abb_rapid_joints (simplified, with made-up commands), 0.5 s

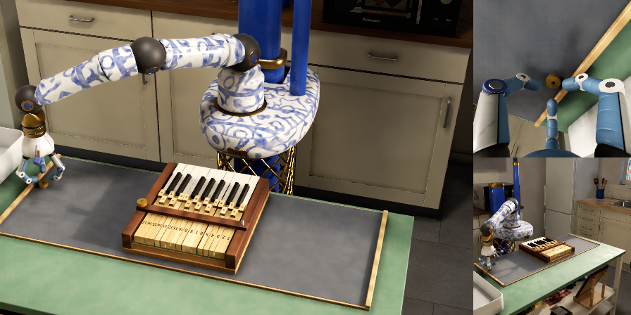R joints 29 70 -44 58 45 68 23, 468 -457 38, -1 0 -100, -2 -100 0, 36, tips 0 -26 132, 23 13 132, -22 13 132. Torso joints 518. Base. Camera 1909 507 1197, -80 -23 -55, -27 96 1
MoveAbsJ [28.7,70.0,-44.5,57.5,44.7,67.6,22.7], v10, fine, tool0;
g_MoveTo 35.5;
Set_thumb [0.0,-25.7,132.4];
Set_index [22.6,12.7,132.2];
Set_middle [-22.1,13.0,132.0];
Set_torso [518.4];
Set_base [0.0,0.0,0.0];

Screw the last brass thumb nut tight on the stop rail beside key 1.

MoveAbsJ [28.6,70.2,-44.3,57.5,44.8,67.4,22.7], v10, fine, tool0;
g_MoveTo 35.7;
Set_thumb [0.0,-26.1,132.4];
Set_index [22.9,13.2,132.0];
Set_middle [-22.0,13.0,132.1];
Set_base [0.0,0.1,0.0];
